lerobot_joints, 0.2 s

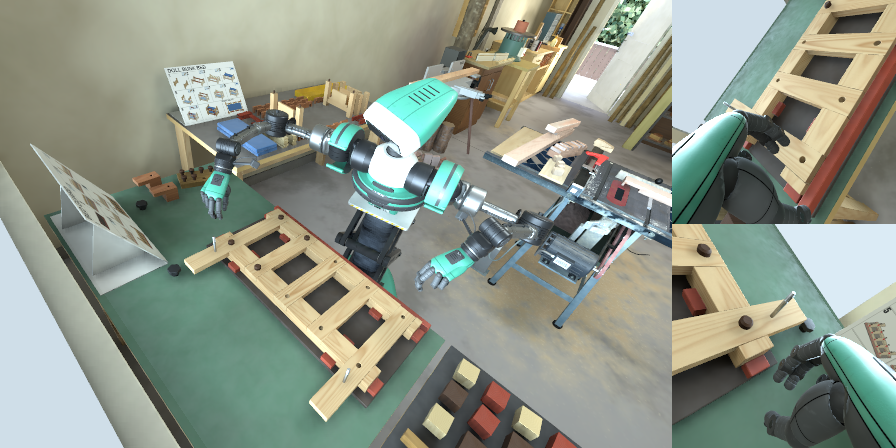R joints 96 90 -77 103 93 -59 -4, 529 -426 93, 1 -1 -100, 96 29 0, 31, tips 15 24 124, 24 70 125, 6 70 125, -10 40 66, -22 39 60. L joints 55 89 -21 120 106 -70 -10, 458 294 168, 2 0 -100, -75 66 -1, 67, tips 15 -6 124, 24 -88 125, 6 -88 125, -10 -40 66, -22 -39 60. Torso joints 161. Base. Camera 1159 236 849, -71 -27 -65, -47 87 16
{"right_j1.pos": 96.4, "right_j2.pos": 89.7, "right_j3.pos": -76.6, "right_j4.pos": 102.6, "right_j5.pos": 93.5, "right_j6.pos": -58.9, "right_j7.pos": -4.4, "right_grip.pos": 32, "right_thumb_x.pos": 15.2, "right_thumb_y.pos": 24.0, "right_thumb_z.pos": 123.9, "right_index_x.pos": 23.9, "right_index_y.pos": 69.9, "right_index_z.pos": 125.2, "right_middle_x.pos": 6.5, "right_middle_y.pos": 69.7, "right_middle_z.pos": 124.9, "right_ring_x.pos": -10.0, "right_ring_y.pos": 40.4, "right_ring_z.pos": 66.1, "right_little_x.pos": -21.7, "right_little_y.pos": 38.6, "right_little_z.pos": 60.0, "left_j1.pos": 55.2, "left_j2.pos": 89.4, "left_j3.pos": -21.3, "left_j4.pos": 119.7, "left_j5.pos": 105.9, "left_j6.pos": -70.5, "left_j7.pos": -10.0, "left_grip.pos": 70, "left_thumb_x.pos": 15.0, "left_thumb_y.pos": -5.9, "left_thumb_z.pos": 124.5, "left_index_x.pos": 23.6, "left_index_y.pos": -87.7, "left_index_z.pos": 125.2, "left_middle_x.pos": 5.9, "left_middle_y.pos": -87.7, "left_middle_z.pos": 125.2, "left_ring_x.pos": -10.1, "left_ring_y.pos": -40.3, "left_ring_z.pos": 66.2, "left_little_x.pos": -21.6, "left_little_y.pos": -38.9, "left_little_z.pos": 59.6, "t1.pos": 160.7, "forward.pos": 0.0, "left.pos": 0.0, "turn_left.pos": 0.0}

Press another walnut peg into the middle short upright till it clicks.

{"right_j1.pos": 95.2, "right_j2.pos": 95.5, "right_j3.pos": -76.2, "right_j4.pos": 99.5, "right_j5.pos": 100.0, "right_j6.pos": -59.2, "right_j7.pos": -14.6, "right_grip.pos": 32, "right_thumb_x.pos": 15.0, "right_thumb_y.pos": 24.4, "right_thumb_z.pos": 124.0, "right_index_x.pos": 23.9, "right_index_y.pos": 69.8, "right_index_z.pos": 125.2, "right_middle_x.pos": 6.4, "right_middle_y.pos": 69.1, "right_middle_z.pos": 124.9, "right_ring_x.pos": -10.1, "right_ring_y.pos": 40.5, "right_ring_z.pos": 65.6, "right_little_x.pos": -21.5, "right_little_y.pos": 38.6, "right_little_z.pos": 60.0, "left_j1.pos": 55.2, "left_j2.pos": 89.3, "left_j3.pos": -21.3, "left_j4.pos": 119.8, "left_j5.pos": 105.8, "left_j6.pos": -70.5, "left_j7.pos": -10.0, "left_grip.pos": 70, "left_thumb_x.pos": 15.0, "left_thumb_y.pos": -6.2, "left_thumb_z.pos": 124.5, "left_index_x.pos": 23.6, "left_index_y.pos": -88.2, "left_index_z.pos": 125.2, "left_middle_x.pos": 5.9, "left_middle_y.pos": -87.8, "left_middle_z.pos": 125.2, "left_ring_x.pos": -10.1, "left_ring_y.pos": -40.3, "left_ring_z.pos": 66.2, "left_little_x.pos": -21.4, "left_little_y.pos": -38.8, "left_little_z.pos": 59.6, "t1.pos": 160.7, "forward.pos": 0.0, "left.pos": 0.0, "turn_left.pos": 0.0}
